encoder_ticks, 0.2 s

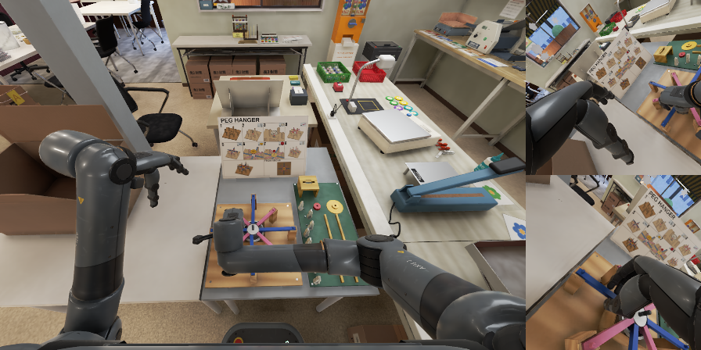R joints 39 15 -84 93 2 -79 92, 451 109 96, 0 0 -100, 100 5 0, 18, tips 17 30 124, 25 65 125, 6 64 125, -13 41 60. L joints 6 20 3 140 31 -106 2, 459 254 342, -1 1 -100, -94 34 1, 96, tips 17 13 122, 29 -106 123, 6 -107 125, -18 -107 121. Torso joints 750. Base. Head 0 49. Camera 128 0 759, 66 0 -75, 0 -100 0
2493,2220,1097,3101,2069,1144,3097,18,17,30,124,25,65,125,6,64,125,-13,41,60,2111,2272,2086,3641,2395,842,2072,96,17,13,122,29,-106,123,6,-107,125,-18,-107,121,750,0,0,2048,2047,2601

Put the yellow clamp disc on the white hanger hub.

2507,2233,1102,3134,2086,1123,3095,19,17,30,124,25,64,125,6,64,125,-13,40,65,2112,2273,2086,3642,2395,841,2073,96,17,13,122,29,-106,123,6,-107,125,-18,-107,121,749,0,0,2048,2047,2601
